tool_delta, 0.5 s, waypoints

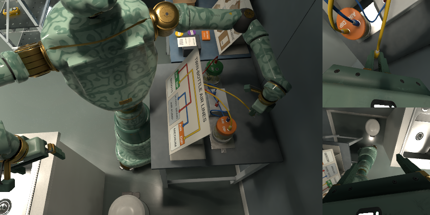R -391 638 154, 0 100 0, -93 0 -36, 110. L 373 896 436, -10 99 1, 67 6 74, 13. Base. Camera 1959, -4 89 46, 100 5 0

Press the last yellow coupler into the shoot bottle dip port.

R500500500 L640568491509554460488 B500500500
